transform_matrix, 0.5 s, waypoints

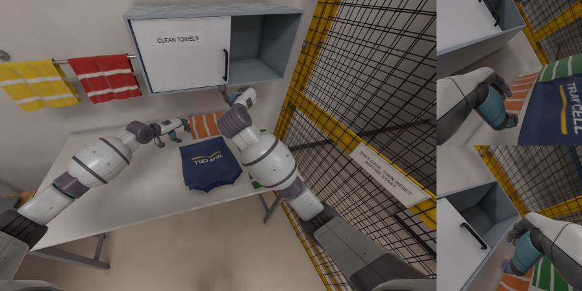R 747 -70 429, 87 36 -34, 42 -90 13, 50, tips 21 23 153, 30 93 155, 6 93 154. L 758 192 185, 35 -24 -90, -74 52 -43, 50, tips 21 -23 153, 29 -93 155, 6 -93 155. Base. Head 0 46. Camera 117 0 764, 69 0 -72, 0 -100 0
right matrix: 0.261 0.419 0.870 0.747 0.258 -0.898 0.355 -0.070 0.930 0.132 -0.343 0.429; gripper: 0.050; thumb: 0.021 0.023 0.153; index: 0.030 0.093 0.155; middle: 0.006 0.093 0.154
left matrix: -0.574 -0.739 0.352 0.758 -0.819 0.520 -0.244 0.192 -0.003 -0.428 -0.904 0.185; gripper: 0.050; thumb: 0.021 -0.023 0.153; index: 0.029 -0.093 0.155; middle: 0.006 -0.093 0.155
base: 0.000 0.000 0.000
head: -0.002 0.804

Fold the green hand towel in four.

right matrix: 0.543 0.618 0.569 0.685 0.623 -0.750 0.220 -0.066 0.563 0.235 -0.792 0.305; thumb: 0.022 0.023 0.154; middle: 0.006 0.094 0.154
left matrix: -0.577 -0.713 0.399 0.796 -0.817 0.503 -0.284 0.232 0.002 -0.489 -0.872 0.172; thumb: 0.022 -0.023 0.153; index: 0.030 -0.093 0.155; middle: 0.006 -0.094 0.155
